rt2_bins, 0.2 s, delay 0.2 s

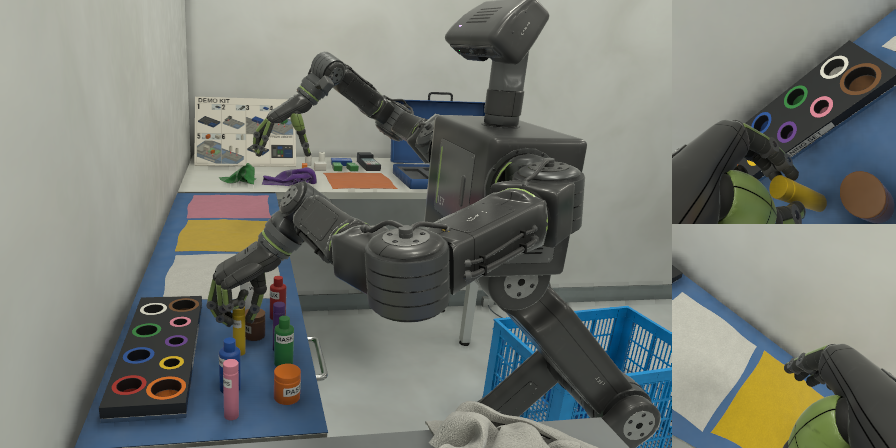R 383 -379 1059, 0 0 -100, 100 0 0, 96, tips 15 -12 123, 21 106 124, 4 106 125, -13 107 122, -28 104 102. L 493 95 873, 1 0 -100, -100 0 -1, 19, tips 15 -29 125, 24 -62 126, 6 -63 125, -10 -40 66, -21 -39 60. Base. Camera 491 934 1321, -17 -93 -32, -98 17 5

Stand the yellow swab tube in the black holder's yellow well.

0 128 128 128 128 128 128 0 128 128 128 128 128 128 128 128 128 128 128 128 128 128 128 128 128 128 128 128 128 252 128 127 127 128 128 128 128 129 128 128 128 128 128 128 128 128 128 128
